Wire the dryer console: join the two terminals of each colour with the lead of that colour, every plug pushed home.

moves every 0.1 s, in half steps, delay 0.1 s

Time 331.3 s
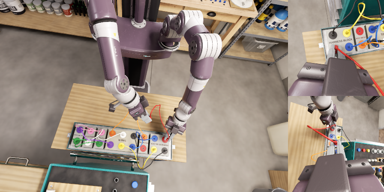C565 R521649291555578471516456412010e472569365 L551699278476582448409500541011e561589340

L498498504
hold
hold
hold
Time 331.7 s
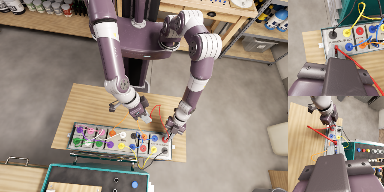C565 R521649291555578471516456412010e472569365 L551699278476582448409500541011e561589340

L497510506
L497520508
L498518507
L500510503
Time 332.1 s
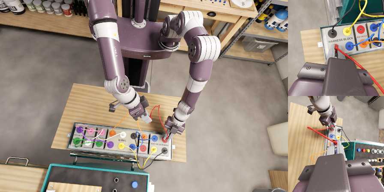C565 R521649291555578471516456412010e472569365 L551702279476582448409500541011e561591340

L500508503
L498508504
L497506503
L499504501
